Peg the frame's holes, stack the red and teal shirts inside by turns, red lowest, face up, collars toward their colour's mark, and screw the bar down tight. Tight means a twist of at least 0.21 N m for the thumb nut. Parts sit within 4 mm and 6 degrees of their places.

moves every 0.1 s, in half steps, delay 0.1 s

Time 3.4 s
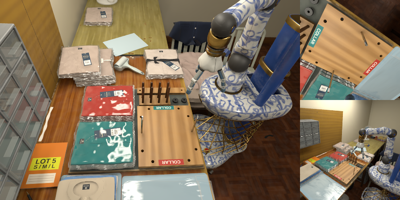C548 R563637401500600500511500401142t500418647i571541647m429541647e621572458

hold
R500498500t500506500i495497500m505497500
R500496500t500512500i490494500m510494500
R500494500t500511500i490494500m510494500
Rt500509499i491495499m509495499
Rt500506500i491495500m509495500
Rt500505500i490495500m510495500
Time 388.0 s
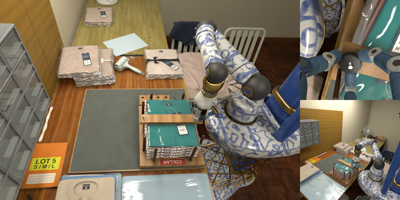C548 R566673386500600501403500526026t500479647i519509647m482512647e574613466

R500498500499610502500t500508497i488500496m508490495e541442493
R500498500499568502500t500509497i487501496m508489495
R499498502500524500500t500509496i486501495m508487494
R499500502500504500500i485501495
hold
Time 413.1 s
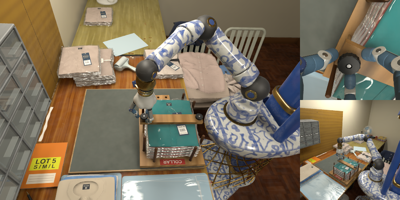C548 R504672384500600500600500499038t500473647i523513647m477513647e562598439

R498500499500388500500e485536518
R498500499500388500500
R500500500500388500500
R501498498500386500500e488532511
R501498498500386500500
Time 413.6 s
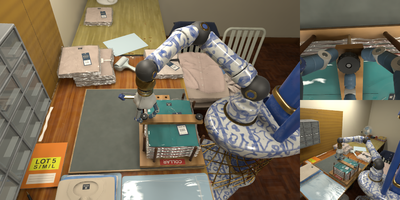C548 R504672383500600500540500592038t500473646i523513647m477513647e558606444

R499500497500388500500
R501500498500388500500e490530505
R501500498500388500500
R500500500500388500500
R500498500500386500500e490526503
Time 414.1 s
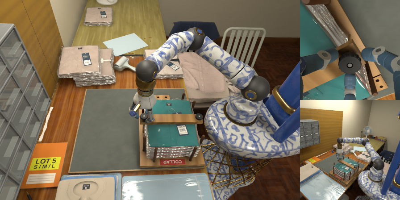C548 R504672383499600500439499579038t500473646i523513647m477513647e555614446

R500498500500386500500
R501500498500388500500
R503500499502388501500e491524501
R502500501502386501500
R500500500500394500500
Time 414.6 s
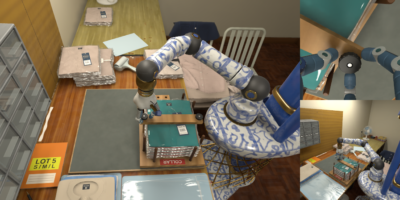C548 R504672383499600500401499484038t500473646i523513647m477513647e553621446

R500500500500434500500
hold
hold
hold
Rt500505500i495497500m504497500
R500498500500504500500
